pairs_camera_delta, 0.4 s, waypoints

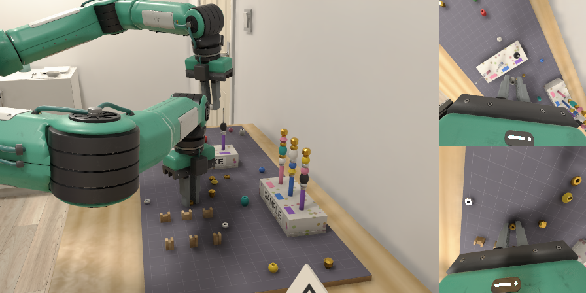R -67 120 891, -1 94 35, 75 -23 62, 14. L -20 -110 1020, 8 88 47, 87 17 -46, 15. Base. Camera 450, 0 -94 -35

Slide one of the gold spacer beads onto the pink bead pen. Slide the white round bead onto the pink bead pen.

R: position x=+0 y=+0 z=+0 grip=-4 | L: position x=-87 y=-27 z=+14 rotation rx=+0.1 ry=-2.5 rz=-0.2 grip=-3 | base forward=+0 left=+0 turn_left=+0.0
